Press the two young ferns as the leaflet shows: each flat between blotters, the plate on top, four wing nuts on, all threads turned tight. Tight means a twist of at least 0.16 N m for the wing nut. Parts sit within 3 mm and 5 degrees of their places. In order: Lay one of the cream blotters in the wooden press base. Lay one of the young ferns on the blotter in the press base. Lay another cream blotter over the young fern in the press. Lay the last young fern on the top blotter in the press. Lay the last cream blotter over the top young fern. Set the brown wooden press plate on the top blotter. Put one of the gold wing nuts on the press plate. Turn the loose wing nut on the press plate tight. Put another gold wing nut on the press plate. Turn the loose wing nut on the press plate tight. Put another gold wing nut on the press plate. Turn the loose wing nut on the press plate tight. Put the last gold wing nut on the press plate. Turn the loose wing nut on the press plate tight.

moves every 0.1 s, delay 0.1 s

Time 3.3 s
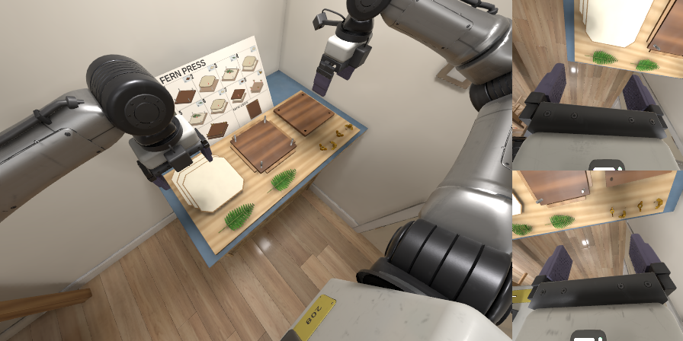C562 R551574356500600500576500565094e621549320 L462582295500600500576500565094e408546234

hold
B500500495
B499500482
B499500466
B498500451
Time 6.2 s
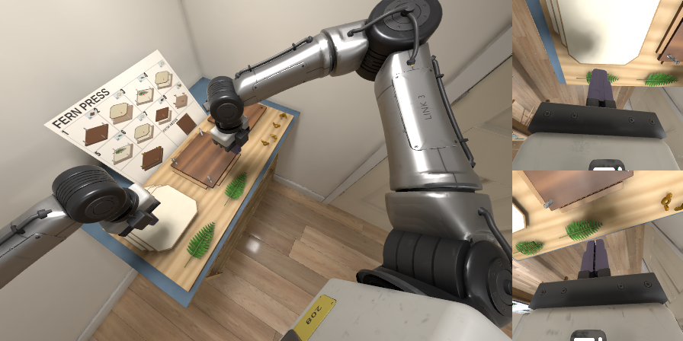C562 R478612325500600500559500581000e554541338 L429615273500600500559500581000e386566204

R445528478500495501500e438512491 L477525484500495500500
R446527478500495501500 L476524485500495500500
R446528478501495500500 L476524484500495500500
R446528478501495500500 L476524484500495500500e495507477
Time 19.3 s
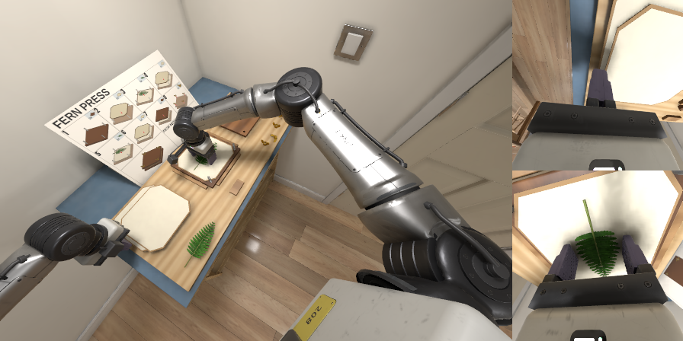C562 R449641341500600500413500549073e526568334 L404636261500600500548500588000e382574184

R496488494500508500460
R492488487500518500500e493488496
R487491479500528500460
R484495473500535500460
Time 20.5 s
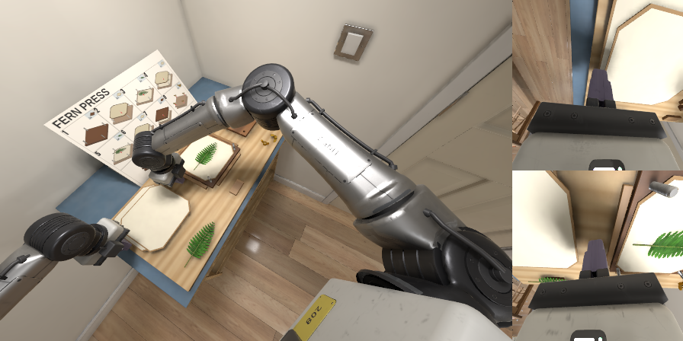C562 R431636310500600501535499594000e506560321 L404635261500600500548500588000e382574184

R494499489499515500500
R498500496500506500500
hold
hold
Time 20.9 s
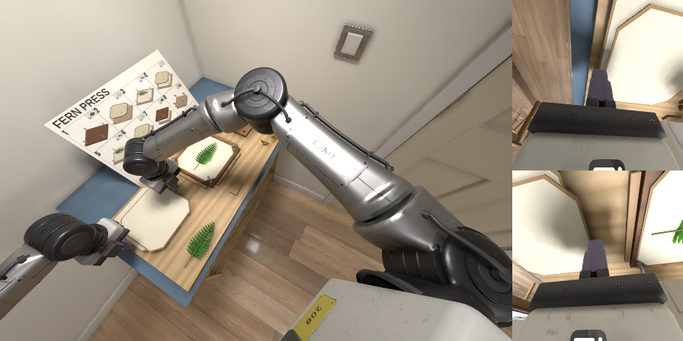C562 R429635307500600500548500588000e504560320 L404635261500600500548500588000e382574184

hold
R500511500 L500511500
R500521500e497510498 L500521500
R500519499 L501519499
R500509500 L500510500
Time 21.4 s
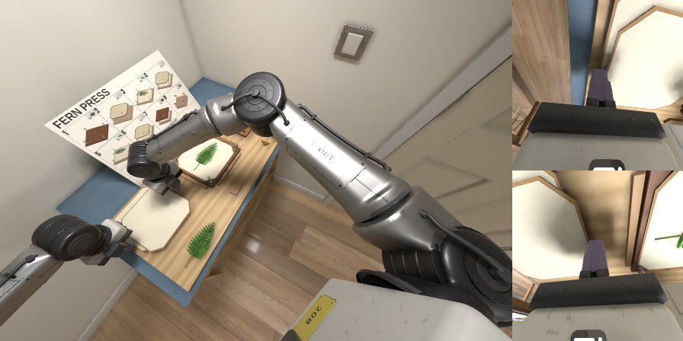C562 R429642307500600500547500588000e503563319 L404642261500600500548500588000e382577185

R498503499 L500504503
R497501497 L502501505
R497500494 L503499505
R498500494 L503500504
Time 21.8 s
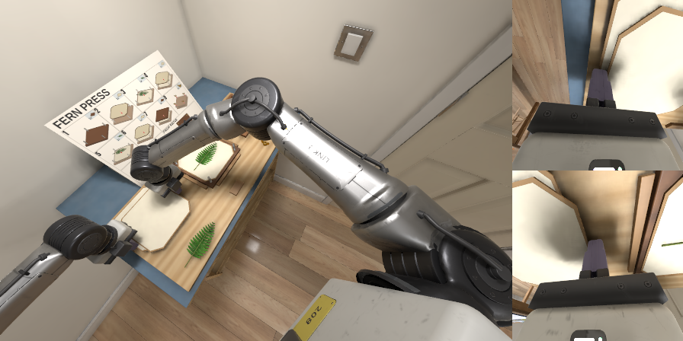C562 R429643307500600500547500588000e502564319 L405643262500600500548500588000e382578186

R497500494
R497500494499500501500 L503500504
hold
R498500494
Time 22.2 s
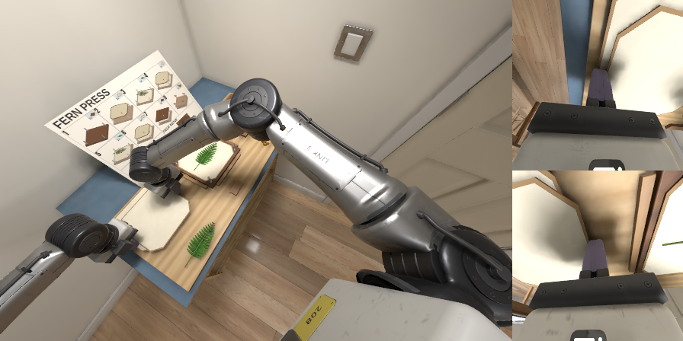C562 R429643307501600501548499588000e502564318 L405643262499600499547501588000e382578187

R498499494 L503499504
R498495494 L503495505
R499490496 L504490506
R501485501 L507484511
R505481508 L510480518
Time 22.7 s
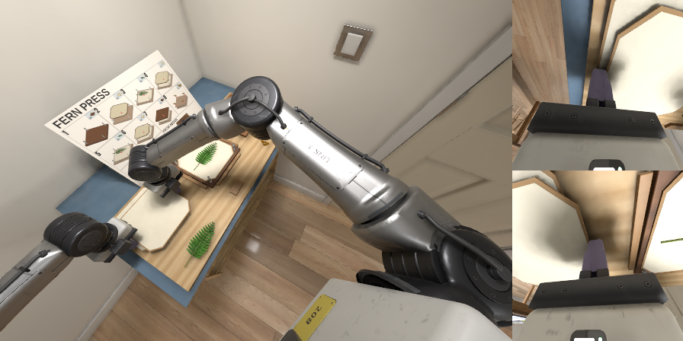C562 R429640307501600501548499588000e504562320 L405640263499600499547501588000e382576188

R510479516 L515478526
R513480522e518486512 L519479532
R516486527e520490513 L522485537e510492538
R518491531e523496515 L524490541
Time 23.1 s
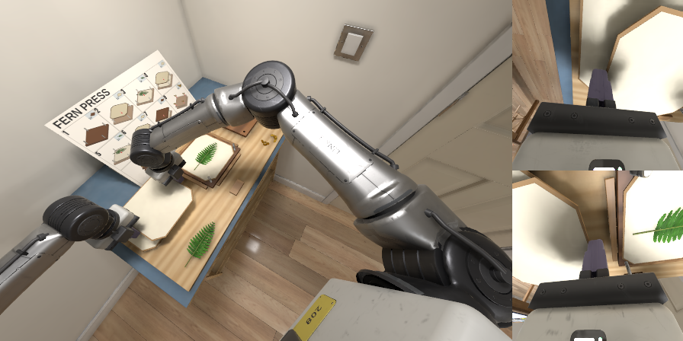C562 R434632317501600501548498588000e511556325 L410632273499600499547502588000e385573199

R521496535e523499515 L526494545
R522498538 L528496547
R523499538 L529498548
R523499538 L528499548
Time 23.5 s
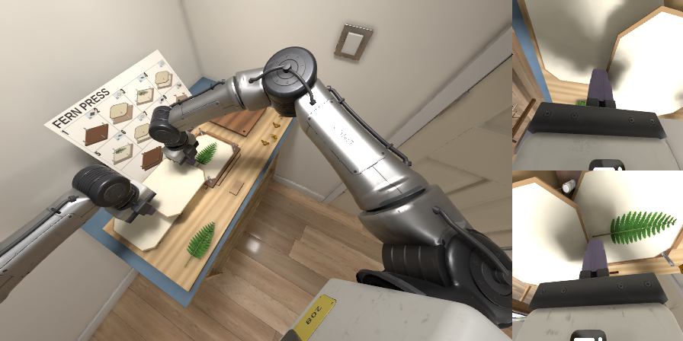C562 R444630334501600501548499588000e522556331 L420630290499600499547502588000e392573217

R522500539 L528499548
R522500539e519503509 L529498548e531501543
R522500539e517503507 L529498548e535500542
R521500537e516504506 L527498547e537501540
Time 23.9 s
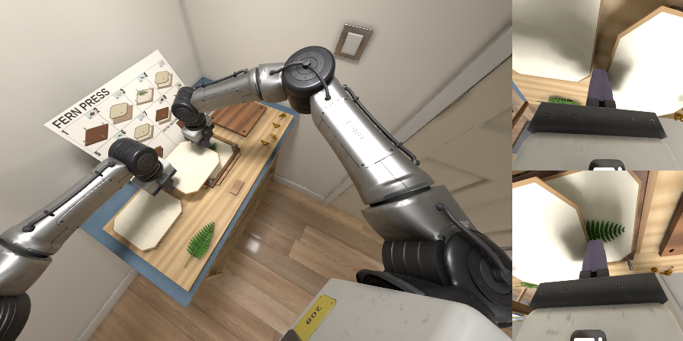C562 R455630353501600501548499588000e531558335 L431631308499600498547502588000e405574235

R517501528 L523499537e531502531
R510500516 L517499525
R502500505 L509499514
hold
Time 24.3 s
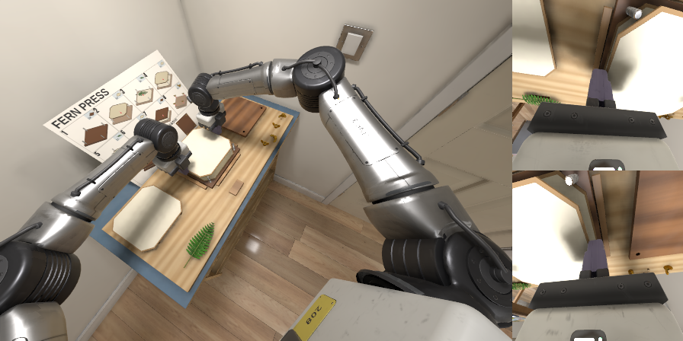C562 R462630365500600501548499588000e535559337 L438630321499600499548502588000e415575244

hold
hold
R497503494 L504501503
R496506494498499501500 L503503503
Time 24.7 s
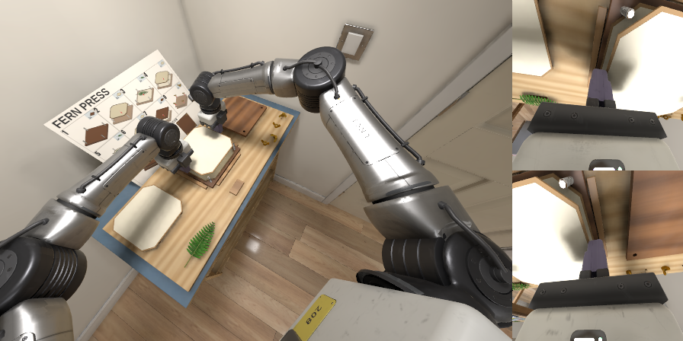C562 R462630366500600501548499588000e535560337 L438630321499600499548501588000e415575244

R496510494 L503508503501499500500
R496514494 L503513503
R497518494 L504517503
R497519494 L503517503
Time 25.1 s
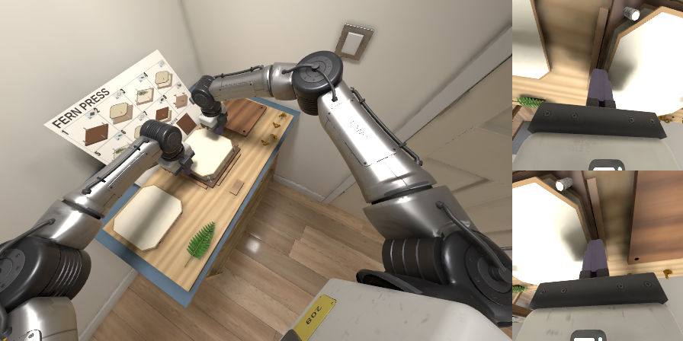C562 R462635365500600501548499588000e534563337 L438635321499600498547502588000e415578244

R497515494 L503513504
R496509495 L503508504
R496504495
L503500504
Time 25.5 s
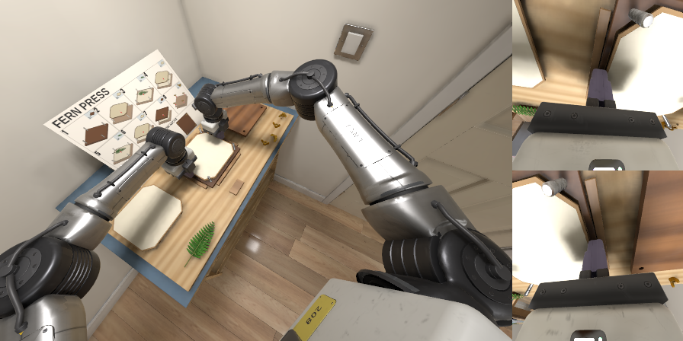C562 R462640365500600501548499588000e533566337 L438640321499600498547502588000e416581245

hold
hold
R499501499 L500499500
R501499502498499501540 L497498497
R502493500499498500540 L496494496
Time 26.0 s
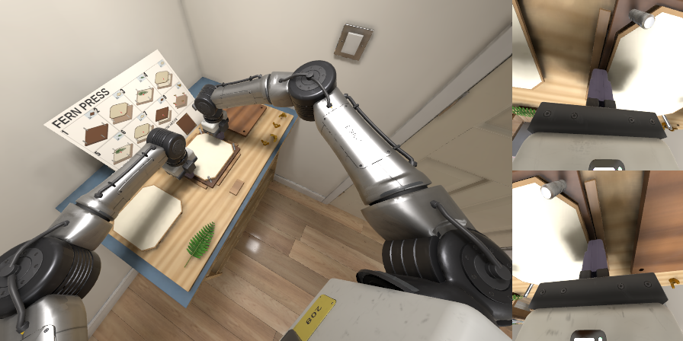C562 R462640366500600500547500588000e534566337 L438640321499600499547501588000e415581244

R501485494500496500540e505487501 L496490497
R499479481500491500540e508480501 L494489492
R498477468500486500540e509478501 L489491484e483491485
R496482454499481500540e507481501 L483494475e476492478
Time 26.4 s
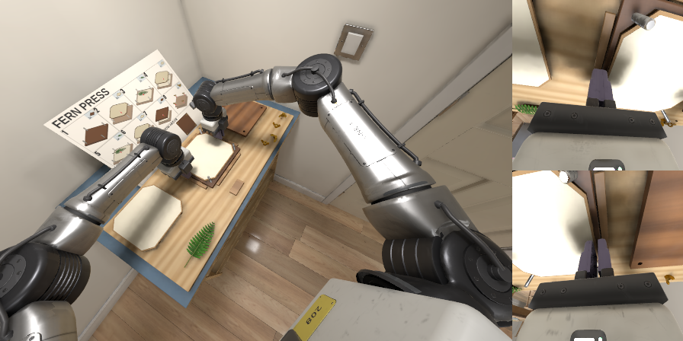C562 R462634360499600500539500592016e537559337 L435637318499600500547500588000e410578240

R495488444499477500540e503485499 L479497470e475495474
R495494440500475500540e499488498 L477500467e473498468
R495497440500474500537e494491497 L477501465500501499500e473498466
R496500439500474499500e490495496 L477501465
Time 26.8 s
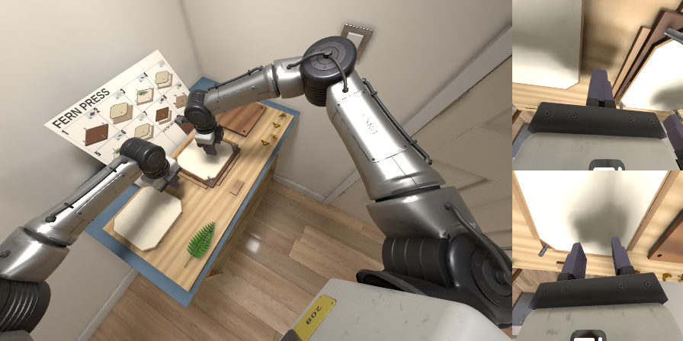C562 R460629337499600500506500600052e537554337 L427636305499600500547500588000e399576227

R495500438500474500500e485494494 L476500465
R495500439499474500500e480495492 L476500465
R495501440499474499500e478496491 L477501466
R496502439500474499500e474500489 L477501466
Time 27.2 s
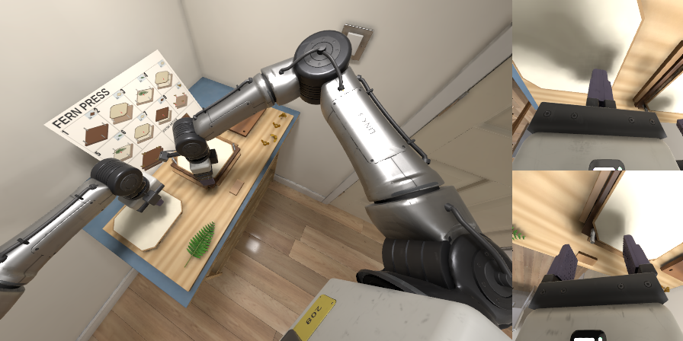C562 R458629311500600500468500595075e529552334 L417636290500600500548500588000e390575212

R496503439500474500500e472500487 L476501465
R495504439499474500500e469500484 L476501465
R495505440499474500500 L477500465
R496505440500475500500 L477500466
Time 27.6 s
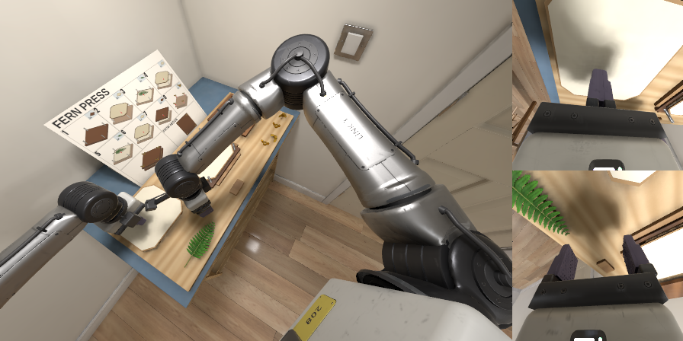C562 R456631282500600500430500572075e516552327 L405636273500600500548500588000e384574196

R496504442500476500500 L478500467
R497503455500481500500 L483501474
R498503471500487500500 L488501483
R499501487500494500500 L494500493
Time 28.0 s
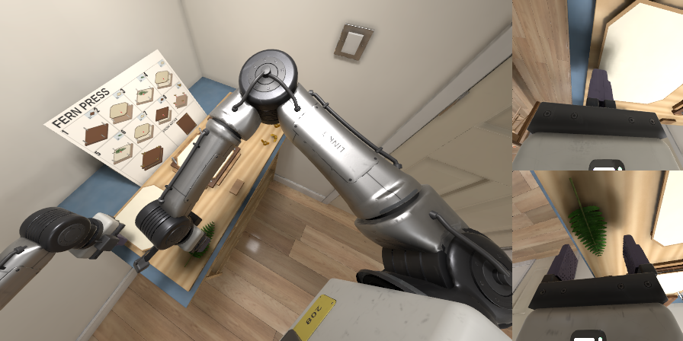C562 R455632264500600500414500551075e504553319 L398636263500600500548500588000e382574184

hold
R500500500
hold
R501502500
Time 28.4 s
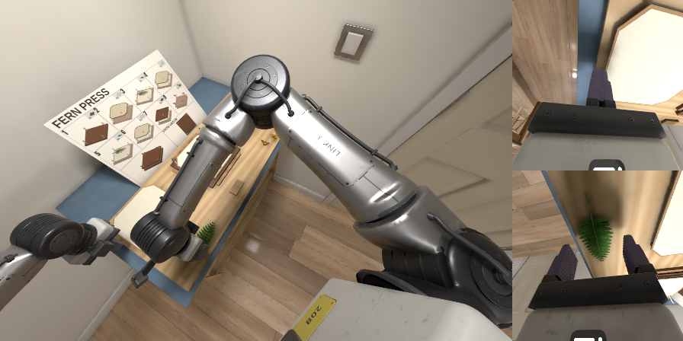C562 R455632261500600500412500548075e503554318 L397636262500600500548500588000e382574183

R502510500e498503499
R503518499e496508498
R502522499e497512500
R501522500e496514498
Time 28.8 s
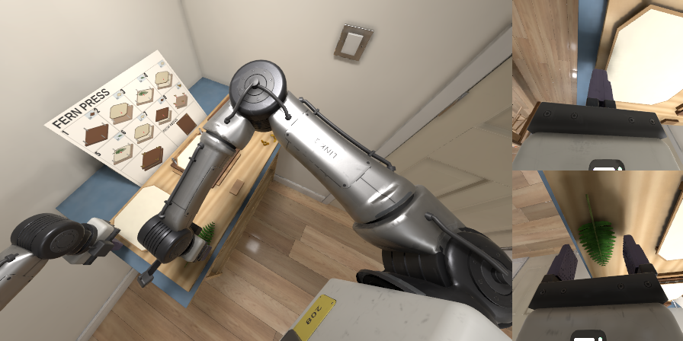C562 R455639261500600500412500548075e502557318 L397636262500600500548500588000e382574183

R500516500
R500510500
R500504500
hold
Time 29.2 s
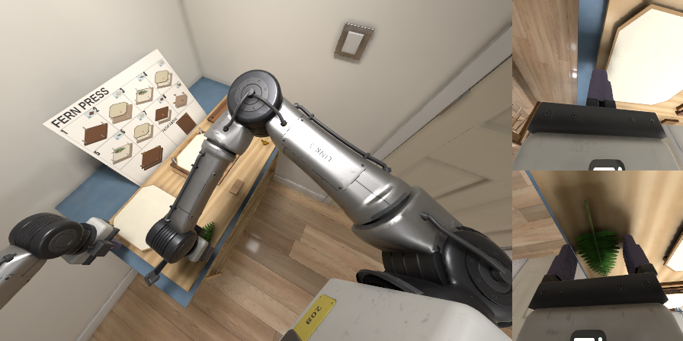C562 R456643261500600500412500548075e501560317 L397636262500600500548500588000e382574183

hold
R500500500500500500479
hold
hold
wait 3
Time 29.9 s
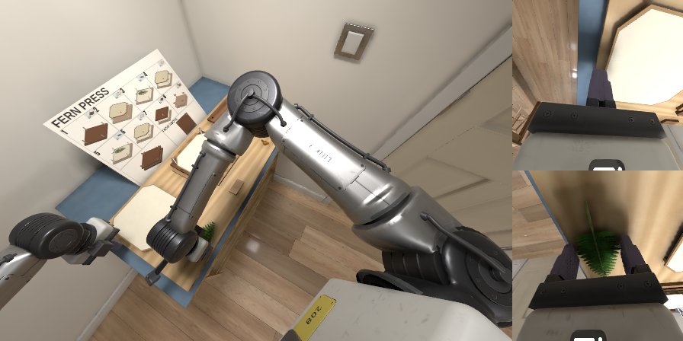C562 R456643261500600500412500548061e501560317 L397636262500600500548500588000e382574183

hold
hold
R500500500500500500494
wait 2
R500492502
R500485505
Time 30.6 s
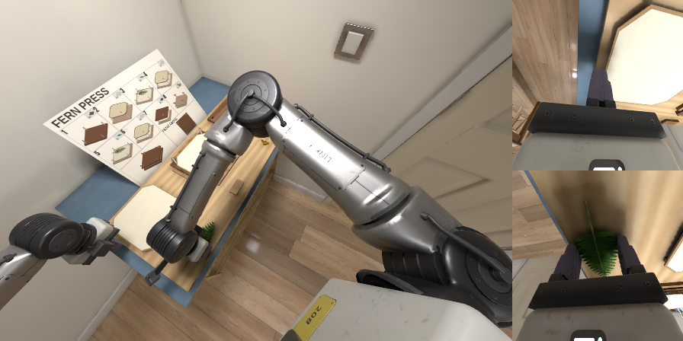C562 R455641261500600500412500548060e502559318 L397636262500600500548500588000e382574183

R499479517
R498478529
R496479541
R496482549e527490518
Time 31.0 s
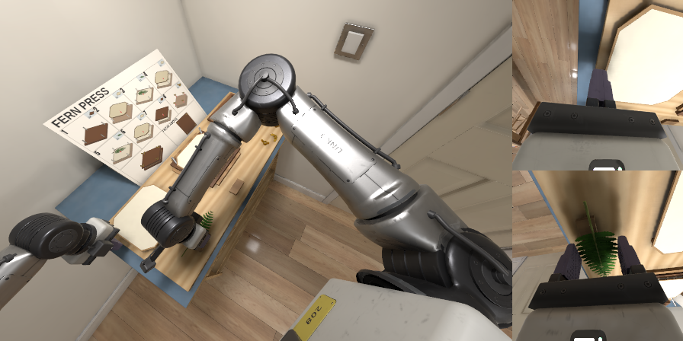C562 R454632275500600500412500548060e509554323 L397636262500600500548500588000e382574183

R496485553e526491516
R496489553e524495514
R496493554e523501513 L500501500
R495496555e520503511
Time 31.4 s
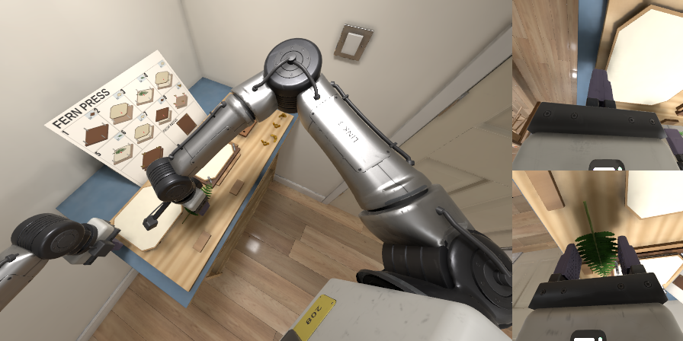C562 R453629295500600500412500548060e521552330 L397636262500600500548500588000e382574183

R495499555500500500500e516505509
R496500555e514507508
R496500555e510507506 L500500500
R495502554
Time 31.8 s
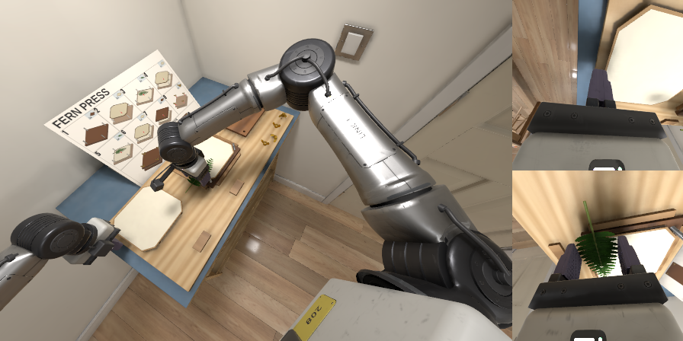C562 R451628319500600499412500548060e527555333 L397636262500600500548500588000e382574183

R495508552
R496514548
R497515536
R498512523
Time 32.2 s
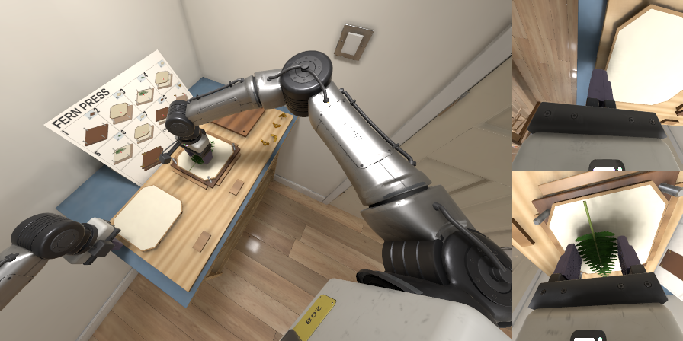C562 R449633339500600499412500548060e527562334 L397636262500600500548500588000e382574183

R499507510
hold
hold
R499500500
hold
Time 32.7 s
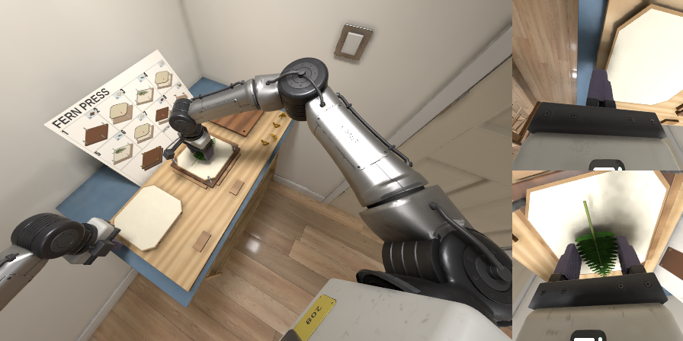C562 R449635341500600500412500548060e527563334 L397636262500600500548500588000e382574183

hold
R500507499
R500513499e497505499
R500513499e498505499
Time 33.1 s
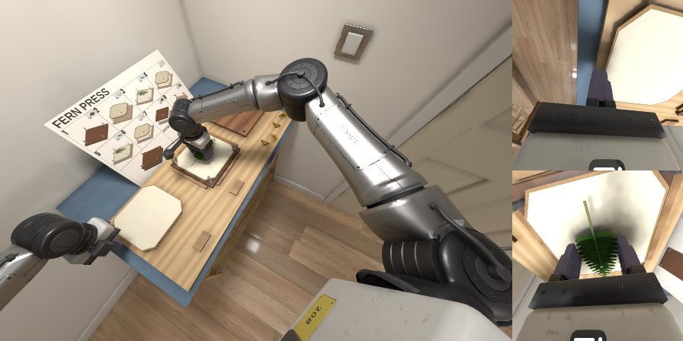C562 R449637341500600500412500548060e526564334 L397636262500600500548500588000e382574183

R500509500e498502499
Re500503500
hold
hold
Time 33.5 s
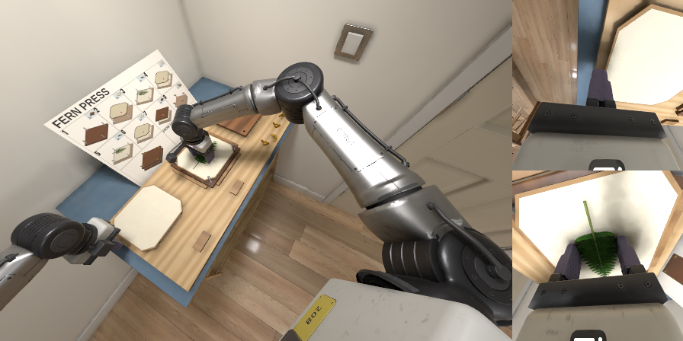C562 R449640341500600500412500548060e526566334 L397636262500600500548500588000e382575183

hold
R500500500500500500513
hold
hold
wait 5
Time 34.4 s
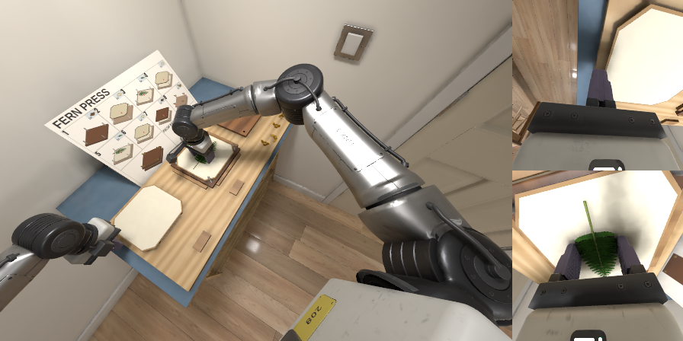C562 R449640341500600500412500548068e526566334 L397637262500600500548500588000e382575183

hold
hold
R500499500500500500460
R499494499500501500460
R497488496500504500460
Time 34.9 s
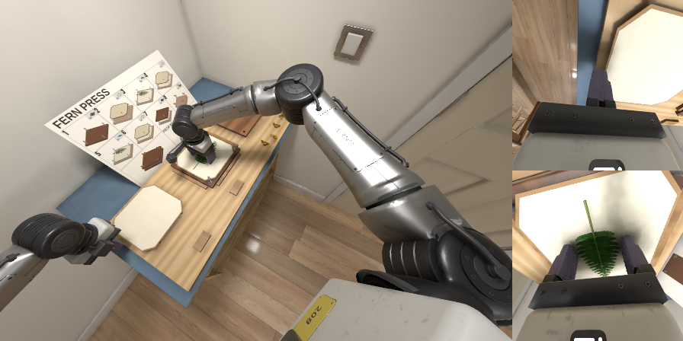C562 R449639341500600500413500549073e526565334 L397637262500600500548500588000e382575183

R492483490500513500500
R487482483500523500500e489486494
R481484476500532500460e482485490
R477488471500538500460e478487487
